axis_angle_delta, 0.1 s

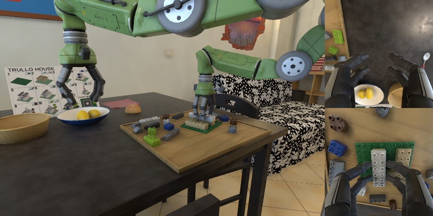R 430 -65 56, 0 -1 -100, -27 96 -1, 32, tips 18 -24 145, 18 24 146, -18 24 145, -18 -24 146. L 435 437 194, 0 0 -100, -2 100 0, 44, tips 18 30 147, 18 -30 146, -18 -30 146, -18 30 146. Base. Camera -137 540 303, 80 -54 -26, -56 -83 -1

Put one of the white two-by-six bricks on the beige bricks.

right position: 0.1 -0.3 2.0; rotation: 0.36 -0.92 0.18 0.1; gripper: 4.5; thumb: 0.0 -0.6 0.2; index: 0.0 0.7 0.0; middle: 0.0 0.7 0.0; ring: 0.0 -0.6 0.0
left position: 1.9 -4.1 -0.8; rotation: 0.00 0.00 -1.00 12.5; gripper: 4.5; index: 0.0 0.0 0.1; middle: 0.0 0.0 0.1; ring: 0.0 0.0 0.1
base: 0.0 0.0 0.0
